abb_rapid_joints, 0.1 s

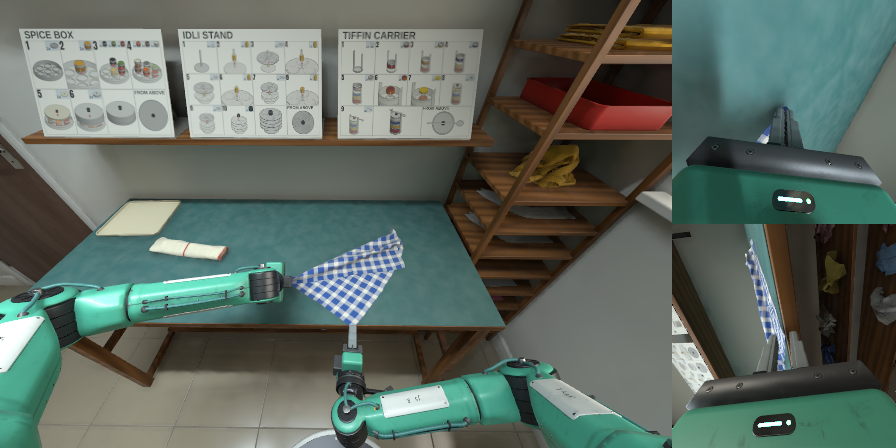R joints 31 23 -101 109 -48 -99 10, 431 -46 787, 97 -8 -24, -24 1 -97, 18. L joints 58 43 -91 110 20 -68 -7, 594 176 810, 62 0 -79, 79 0 62, 2. Torso joints 671. Base. Head 0 42. Camera 138 1 1469, 74 0 -67, 0 -100 0
T_ROB_R: MoveAbsJ [31.2,23.4,-100.7,109.3,-47.9,-99.3,10.4], vmax, fine, tool0;
T_ROB_R: g_MoveTo 17.6;
T_ROB_L: MoveAbsJ [57.5,43.1,-90.9,110.0,20.0,-67.9,-6.9], vmax, fine, tool0;
T_ROB_L: g_MoveTo 1.7;
Set_torso [671.5];
Set_base [0.0,0.0,0.0];
Set_head [0.0,42.0];

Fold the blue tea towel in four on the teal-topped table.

T_ROB_R: MoveAbsJ [31.8,23.6,-99.8,108.5,-47.0,-97.8,10.6], vmax, fine, tool0;
T_ROB_L: MoveAbsJ [57.5,43.1,-90.9,110.0,20.0,-67.9,-6.8], vmax, fine, tool0;
T_ROB_L: g_MoveTo 0.1;
